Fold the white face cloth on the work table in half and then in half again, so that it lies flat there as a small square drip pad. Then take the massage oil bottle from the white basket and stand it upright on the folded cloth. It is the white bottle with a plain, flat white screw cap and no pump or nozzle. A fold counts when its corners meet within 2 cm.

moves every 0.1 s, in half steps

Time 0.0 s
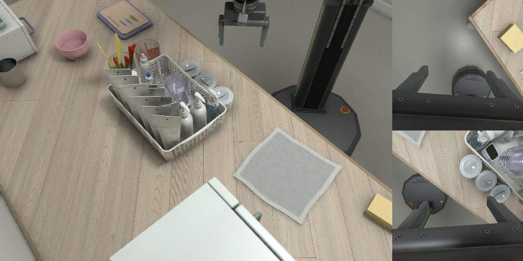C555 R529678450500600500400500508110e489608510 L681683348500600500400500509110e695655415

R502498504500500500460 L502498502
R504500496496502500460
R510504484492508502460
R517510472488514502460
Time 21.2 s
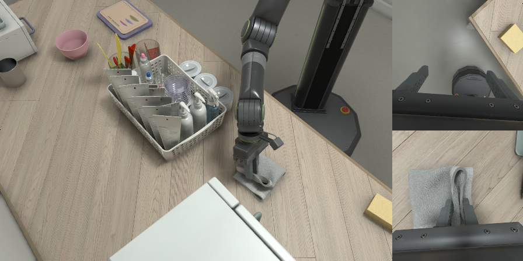C555 R535732367509593463436477427019e542675460 L681683348500600500400500509110e695655415

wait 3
R502496502
R500496500
R498494498
R494490494
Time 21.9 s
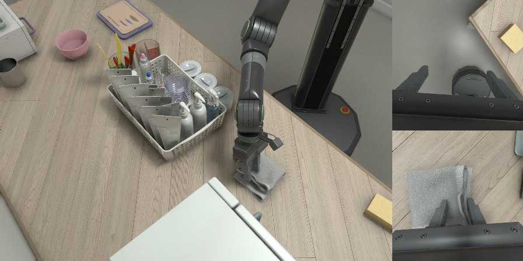C555 R535731367509593464436478427036e542675460 L681683348500600500400500509110e695655415

R488486488496500504500
R484480484492500506500
R483472480490500508500
R483466480490500508500
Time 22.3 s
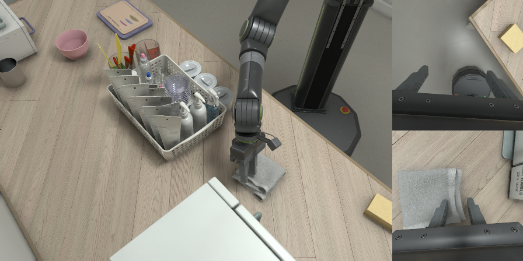C555 R532728364507592460437473427036e541674458 L681683348500600500400500509110e695655415

R490458490494500506500
R498452500496500504500
R504456504
R504466506
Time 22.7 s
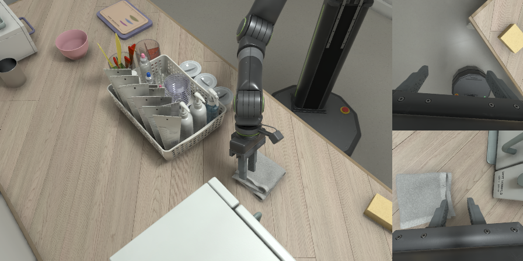C555 R530718362503590456438467429036e539673459 L681683348500600500400500509110e695655415

R502480504
hold
hold
hold
R504494502 L502494502
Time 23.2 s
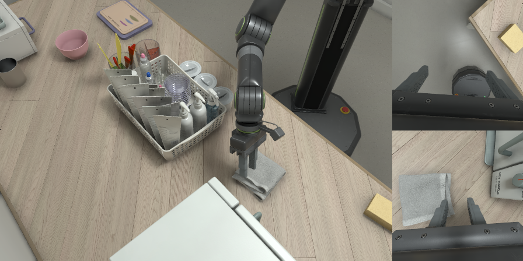C555 R530716362503590456438467429036e538673459 L681683348500600500400500509110e695655415

R504484502e504484492 L502484502e498482496
R502470502e504468492 L502470502e498466496
R500456502e502458492 L502458504e498456496
R500446504e500456492 L502450504e498452494
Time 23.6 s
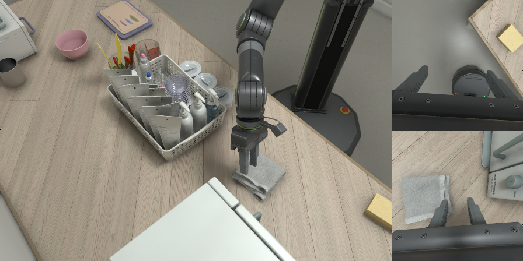C555 R530712362503590456438467429036e538667459 L681679348500600500400500509110e695650415

R502448502e502456490 L502450502e498452494
R502456502e504458490 L502456502e498454496
R502462502e504458492 L502462502e498456496
R502462502e504458492 L502462502e498456498
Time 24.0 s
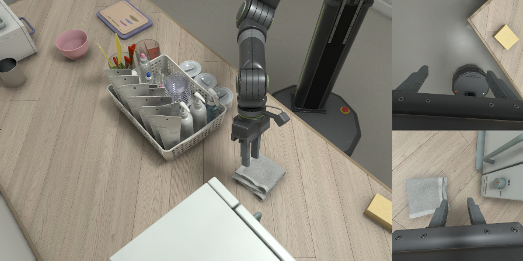C555 R530701362503590456438467429036e538658459 L681668348500600500400500509110e696640415

R502458502e504458492 L500460504e498456496
R502458502e504458492 L500458504e498456496
R500460502e504458492 L502460504e498456496
R502460502e504458492 L502460502e498454496
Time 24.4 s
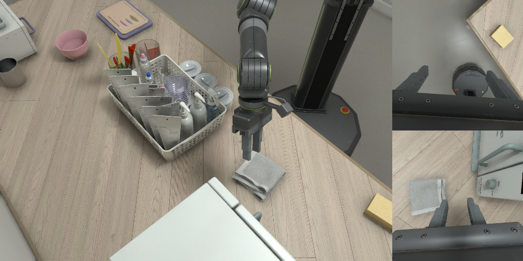C555 R530691362503590456438467429036e538649459 L681658348500600500400500509110e696632415

R502462502e504458492 L502464502e498456498
R502474502e506464492 L502476502e498462500
hold
L502498504
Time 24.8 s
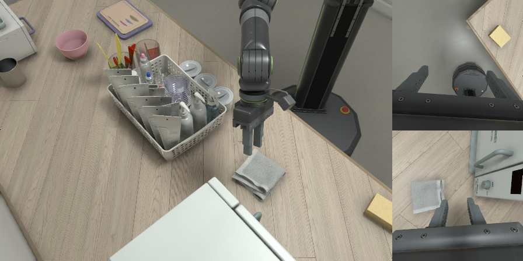C555 R530686362503590456438467429036e538643459 L681653348500600500400500509110e695625415

hold
hold
hold
R492490514500508500503
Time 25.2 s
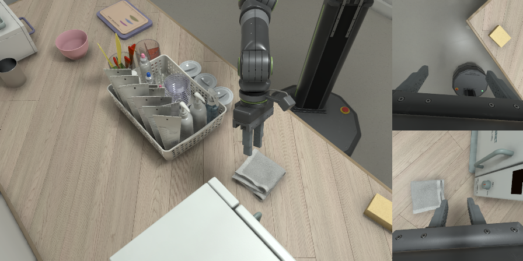C555 R530686362503590456438467429036e538643459 L681654348500600500400500509110e695625415

R481484526498516498500
R471478537496522496500
R461472549494530496500
R457470553494534494500
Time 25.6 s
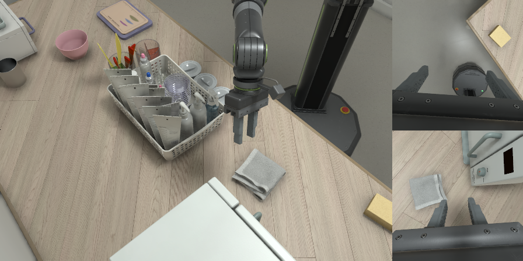C555 R525683368499589454428467439039e533644468 L681653348500600500400500509110e695625415

R454472555494534494500
R454478555494536494500
R454484555494536494500
R455490553494536494500
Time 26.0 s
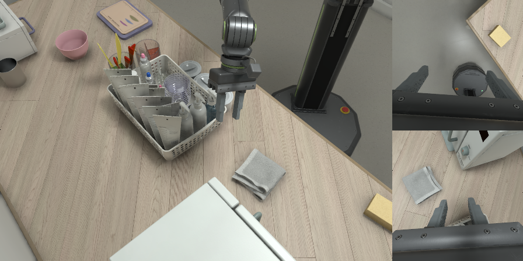C555 R514677381489587452411469465039e524642481 L681653348500600500400500509110e695625415

R456492555494536494500 L502498502
R456494555496534494500
R454496555496534496500
R454500557494536496500
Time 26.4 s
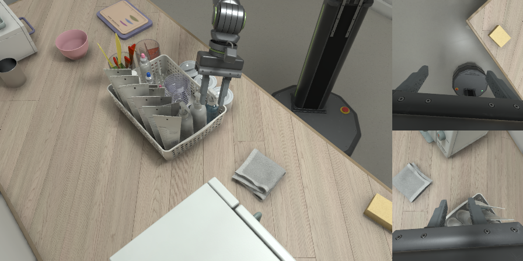C555 R505676391481586452405472488039e516638492 L681653348500600500400500509110e695625415

R454500557494536494500
R456500555494536494500
R456502557494536494500
R456506557494536494500
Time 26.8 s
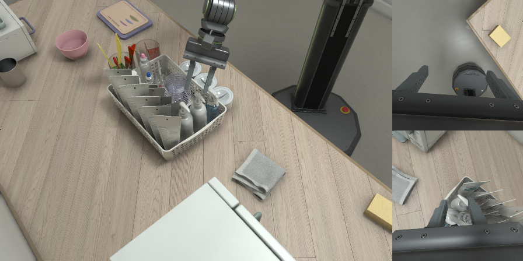C555 R493677405471585456405477520039e511631504 L681653348500600500400500509110e695625415

R454506557494534494500
R454504557494534496500
R456504559494536496500
R458506557494536494500
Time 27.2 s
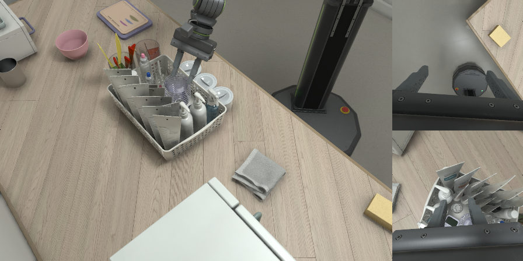C555 R483679418463584461413483546039e506624513 L681653348500600500400500509110e695625415

R456508557494536494500
R454506559494536494500
R456506559496536494500
R458508557496536494500
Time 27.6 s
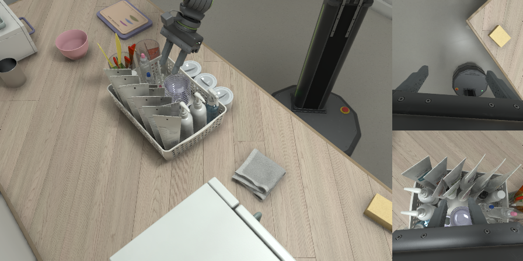C555 R474681429458585467426488566039e502616519 L681653348500600500400500509110e695625415

R456508559494536496500
R456506559494534496500
R458506559494534494500
R456508557494536494500
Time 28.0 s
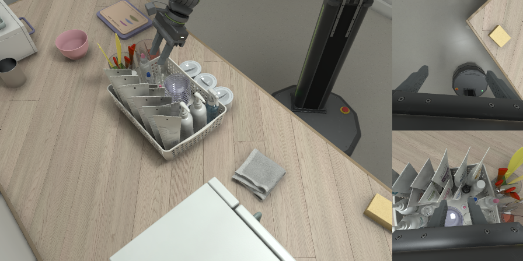C555 R462683443454585477449495586039e500609523 L681653348500600500400500509110e695625415

R454514555494534494500
R453532543496528496500
R451548529498522498500
R464548511498512498500
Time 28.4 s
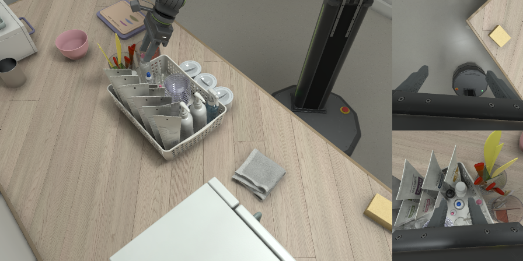C555 R451691452452587485469500595039e501612523 L681653348500600500400500509110e695625415

R480536499
R494518498
hold
R502496502
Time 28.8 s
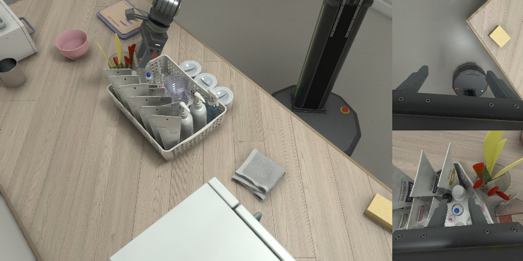C555 R448696452453587485471500596039e503617521 L681653348500600500400500509110e696625415

hold
R500500500
R492514498
R482528496
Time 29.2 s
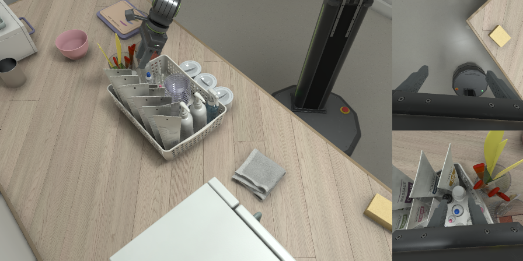C555 R447697452453587485471500596039e504618519 L681653348500600500400500509110e696625415

R474538495
R472542495
R478536495
R484528496
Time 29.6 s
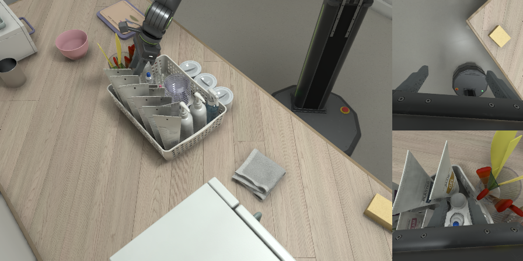C555 R441707450453587485471500596039e507625511 L681653348500600500400500509110e695625415

R488522498
R490518500
R496510502
hold
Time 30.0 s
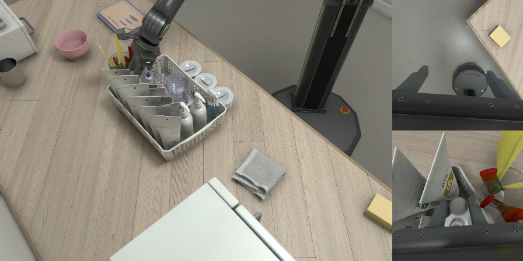C555 R439711450453587485471500596039e508628506 L681653348500600500400500509110e696625415

R500496502
R502496502500500502495
hold
hold
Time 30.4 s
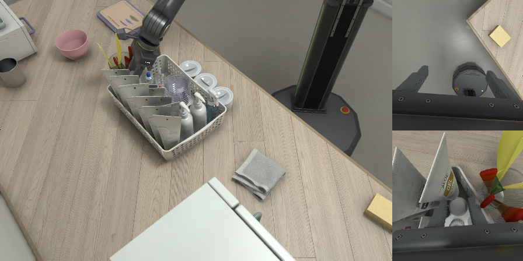C555 R439711450452586485470500596039e508628506 L681653348500600500400500509110e696625415

hold
R502498502500500500495
hold
R502496502500500500495
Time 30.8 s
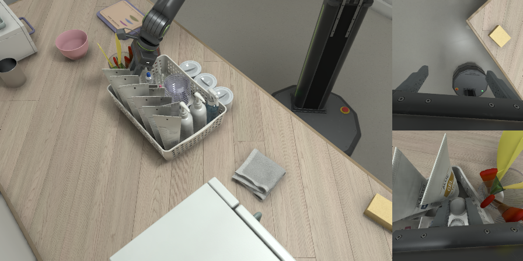C555 R439711450452586485470500596028e508628506 L681653348500600500400500509110e696625415

hold
R502496502500500500495
hold
R502496502500500500495
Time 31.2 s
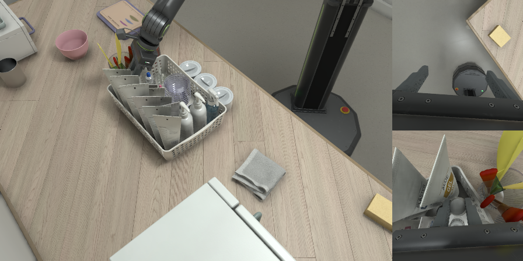C555 R439711450452587485470500596027e508628506 L681653348500600500400500509110e696625415

hold
hold
hold
hold
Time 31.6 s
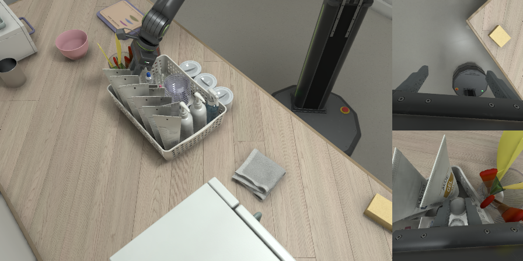C555 R438711450452587485470500596027e508628506 L681653348500600500400500509110e696625415

hold
R504494500
hold
R502496502
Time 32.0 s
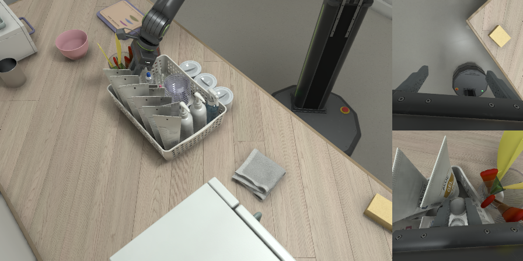C555 R439711449452587485470500596027e508628506 L681653348500600500400500509110e696625415

hold
R502496502
R504482502
R506462504
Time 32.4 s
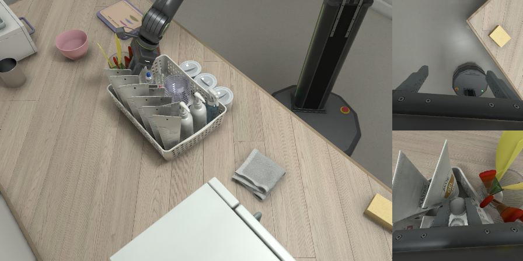C555 R439709449452587485470500596027e507627507 L681653348500600500400500509110e696625415

R508440506
R512424508
R512410506
R510404506
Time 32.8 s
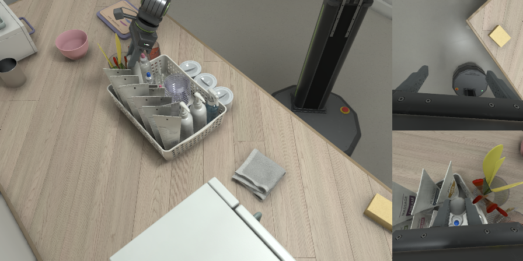C555 R440691451452587485470500596027e501616516 L681653348500600500400500509110e696625415

R508400506
R508398504
R506394502
R506394500
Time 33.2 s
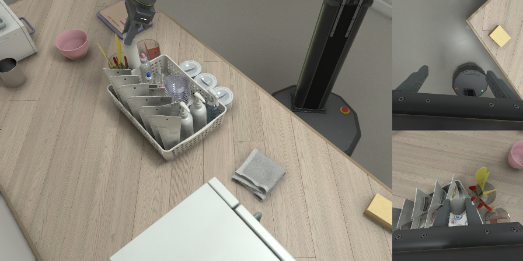C555 R442669451452587485470500596027e493591520 L681653348500600500400500509110e696625415

R522406485500494500500
R545424465500484500500
R565450452500478500500
R580478442500474500500
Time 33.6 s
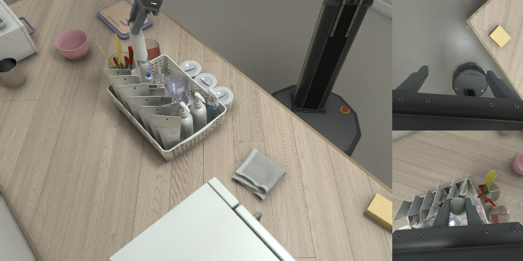C555 R452656442455587480458499591027e490567513 L681653348500600500400500509110e696625415

R582492438498472500500
R582498438498472500500
R584500436498470500500
R584500434498470500500
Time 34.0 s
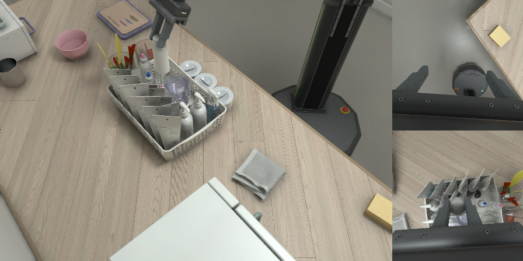C555 R470656427461587470439500579027e490584514 L680653348500600500400500509110e695625415

R584500436500472500500
R586500436500472500500
R586500436498470500500
R584500436498470500500
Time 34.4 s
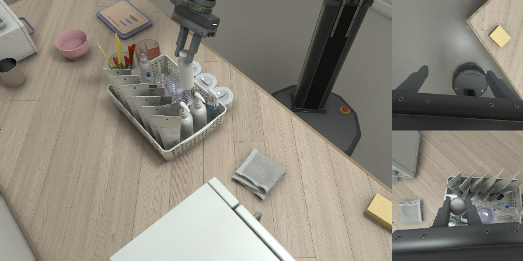C555 R489657412468587461423500564027e496607507 L681653348500600500400500509110e696625415

R584500436500472500500
R584502438500472500500
R584504438498472500500
R584506438498474500500
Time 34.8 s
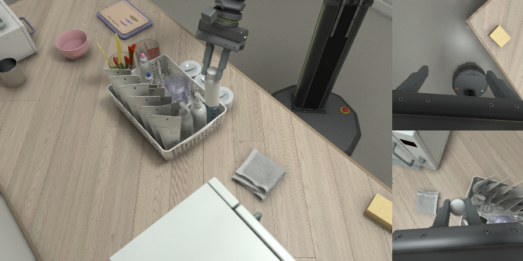C555 R507658397477587455411500546027e507627494 L681653348500600500400500509110e695625415

R584512438500476500500
R582520440500476500500
R578532444498480500500
R573544448498484500500
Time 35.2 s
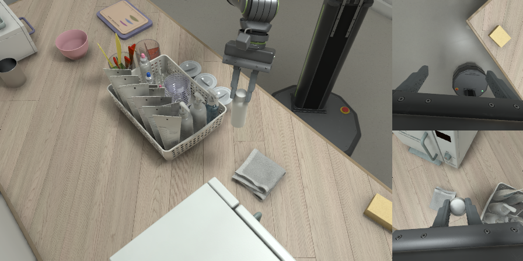C555 R524665383485587452405500530027e524642479 L681653348500600500400500509110e695625415

R567556454500488500500
R559568460500494500500
R551576463
R547580469
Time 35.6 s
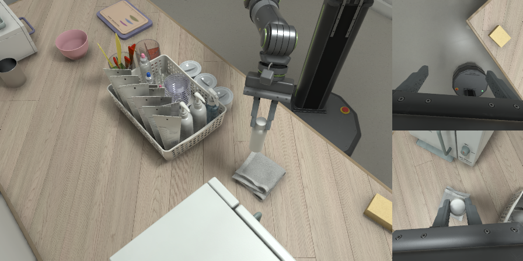C555 R537681373487587452404500526027e543651472 L681653348500600500400500509110e695625415

R537582477
R524582485
R512568494
R502548500
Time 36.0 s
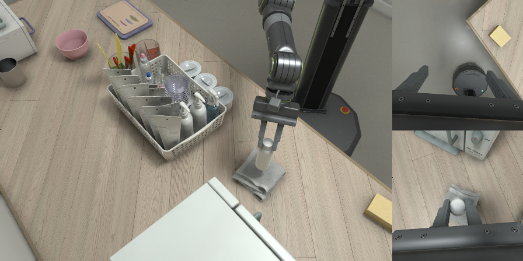C555 R542698370487587452404500526027e554654470 L681653348500600500400500509110e695625415

R500526504
hold
R500498504
hold
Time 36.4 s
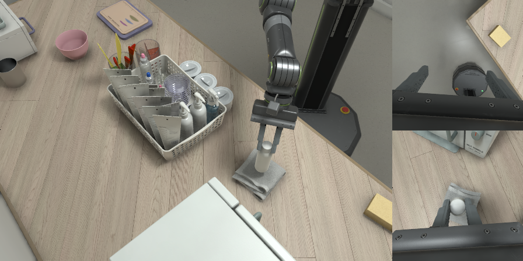C555 R541700370487587452404500526027e554654470 L681653348500600500400500509110e695625415

hold
hold
R500498502
R498498502
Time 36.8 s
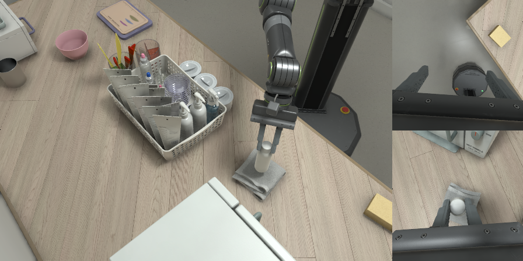C555 R541701370487587452404500527027e554654470 L681653348500600500400500509110e695625415

hold
hold
R502510502
R502524502
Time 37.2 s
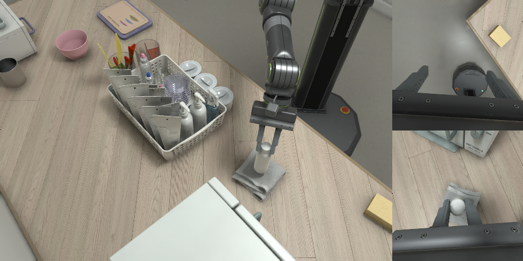C555 R541703370487587452404500527027e554654470 L681653348500600500400500509110e695625415

R502526502
R502520502
R502516502
R502512502
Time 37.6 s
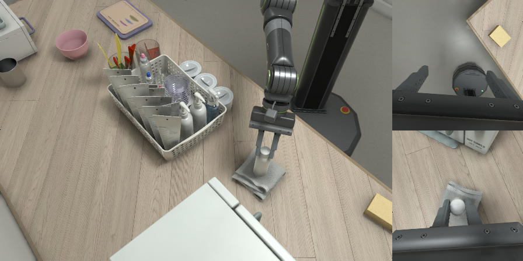C555 R541708370487587452404500527027e555654470 L681653348500600500400500509110e695625415

R502506502
hold
hold
hold
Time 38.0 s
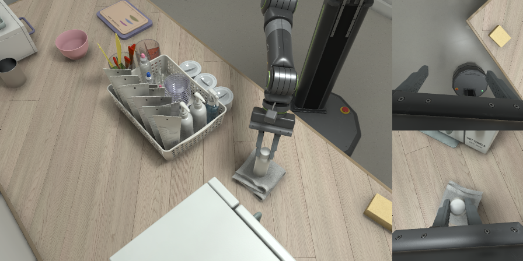C555 R541708370487587452404500527027e556654470 L681653348500600500400500509110e695625415

hold
R500500502
hold
hold
